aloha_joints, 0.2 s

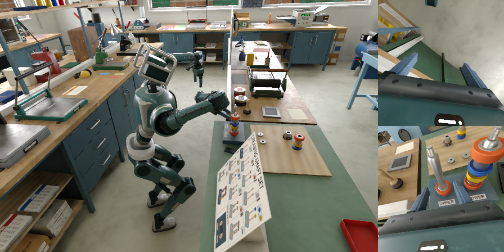R joints 124 30 -113 132 -119 101 125, 450 -169 112, 75 -39 -54, -47 -88 0, 60. L joints 138 55 -117 103 -62 98 -137, 412 284 161, 0 0 -100, 0 100 0, 110. Torso joints 267. Base. Camera -134 -1245 807, 24 81 -54, 95 -31 -4
[2.403, 0.966, -2.035, 1.794, -1.083, 1.715, -2.386, 1.00, 2.159, 0.528, -1.975, 2.303, -2.073, 1.760, 2.184, 0.54, 0.267, 0.000, 0.000, 0.000]

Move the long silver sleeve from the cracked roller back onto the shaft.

[2.404, 0.966, -2.034, 1.793, -1.082, 1.717, -2.387, 1.00, 2.229, 0.610, -1.955, 2.214, -2.051, 1.687, 1.995, 0.47, 0.266, 0.000, 0.000, 0.000]
